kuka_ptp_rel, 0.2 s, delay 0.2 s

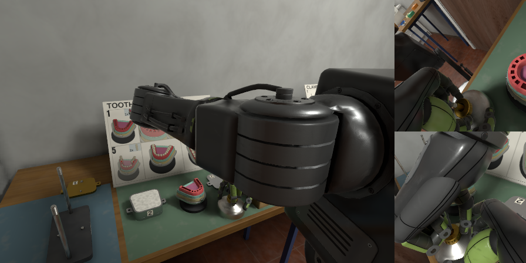R joints 41 24 -71 94 88 -41 13, 332 113 27, -59 52 -62, 67 74 0, 45, tips 17 6 125, 16 87 125, 7 44 65, -10 43 58, -22 41 52. L joints 83 26 -106 98 112 -93 -124, 326 120 48, -1 0 -100, 97 -26 -1, 16, tips 15 -26 124, 15 -69 125, 6 -45 62, -10 -42 56, -22 -42 51. Torso joints 473. Base. Camera -128 350 482, 89 -22 -41, -23 -97 4

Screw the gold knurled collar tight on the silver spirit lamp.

R: PTP_REL {A1 -0.07, A2 -0.05, A3 -0.01, A4 -0.15, A5 0.06, A6 0.04, A7 -0.19}
R: GRIP(30.2)
L: PTP_REL {A1 -0.56, A2 4.33, A3 0.50, A4 0.57, A5 3.03, A6 6.53, A7 9.35}
L: GRIP(22.4)
L: SET_index({index_x 0.0, index_y 0.6, index_z -0.1})
SET_torso({t1 1.0})
